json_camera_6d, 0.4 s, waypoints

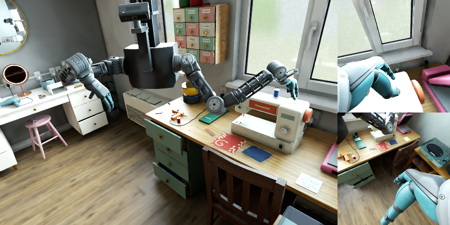R -337 -53 1021, -25 62 75, 91 41 -4, 96, tips 15 -12 123, 21 106 124, 4 106 125, -13 107 122. L 704 -90 1138, 39 90 19, -65 42 -64, 15, tips 15 -26 124, 15 -69 125, 6 -43 73, -10 -40 65. Base. Camera 1616, -9 -88 -47
{"right": {"position": [-0.337, -0.053, 1.021], "rotation": [0.336, -0.669, 0.663, 0.909, 0.414, -0.043], "gripper": 0.096, "thumb": [0.015, -0.012, 0.123], "index": [0.021, 0.106, 0.124], "middle": [0.004, 0.106, 0.125], "ring": [-0.013, 0.107, 0.122]}, "left": {"position": [0.704, -0.090, 1.138], "rotation": [0.651, -0.130, -0.748, -0.649, 0.416, -0.637], "gripper": 0.015, "thumb": [0.015, -0.026, 0.124], "index": [0.015, -0.069, 0.125], "middle": [0.006, -0.043, 0.073], "ring": [-0.010, -0.040, 0.065]}, "base": [0.000, 0.000, 0.000]}

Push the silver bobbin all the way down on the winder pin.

{"right": {"position": [-0.337, -0.053, 1.020], "rotation": [0.336, -0.669, 0.663, 0.909, 0.414, -0.043], "gripper": 0.096, "thumb": [0.015, -0.012, 0.123], "index": [0.021, 0.106, 0.124], "middle": [0.004, 0.106, 0.125], "ring": [-0.013, 0.107, 0.122]}, "left": {"position": [0.704, -0.090, 1.138], "rotation": [0.651, -0.130, -0.748, -0.649, 0.416, -0.637], "gripper": 0.005, "thumb": [0.015, -0.032, 0.124], "index": [0.015, -0.060, 0.125], "middle": [0.007, -0.044, 0.075], "ring": [-0.010, -0.040, 0.066]}, "base": [0.000, 0.000, 0.000]}
